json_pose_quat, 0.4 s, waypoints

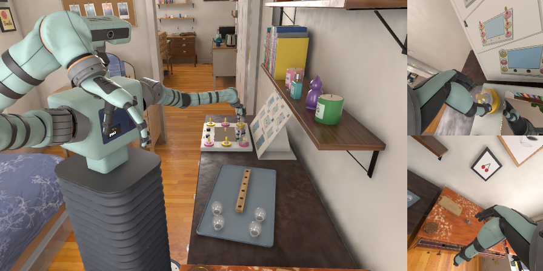R 452 -329 494, 0 0 -100, 100 0 0, 81, tips 13 -10 103, 18 89 104, 3 90 105. L 243 824 69, -1 0 -100, -22 -97 0, 40, tips 18 -12 105, 17 -65 105, 3 -64 105. Base. Camera 810 -661 713, -44 79 -43, 88 48 -2
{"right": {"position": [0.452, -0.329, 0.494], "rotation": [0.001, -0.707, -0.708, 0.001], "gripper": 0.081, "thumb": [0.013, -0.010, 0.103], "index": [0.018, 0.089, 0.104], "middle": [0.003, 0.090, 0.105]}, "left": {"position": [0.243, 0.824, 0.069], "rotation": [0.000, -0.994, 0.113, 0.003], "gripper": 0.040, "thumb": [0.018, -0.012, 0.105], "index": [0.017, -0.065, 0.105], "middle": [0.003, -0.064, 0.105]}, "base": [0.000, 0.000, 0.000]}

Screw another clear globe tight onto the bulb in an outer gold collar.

{"right": {"position": [0.453, -0.330, 0.494], "rotation": [0.001, -0.707, -0.707, 0.000]}, "left": {"position": [0.244, 0.824, 0.069], "rotation": [-0.001, -0.999, 0.046, 0.003], "gripper": 0.025, "thumb": [0.009, -0.029, 0.102], "index": [0.018, -0.052, 0.103], "middle": [0.003, -0.058, 0.104]}, "base": [0.000, 0.000, -0.001]}
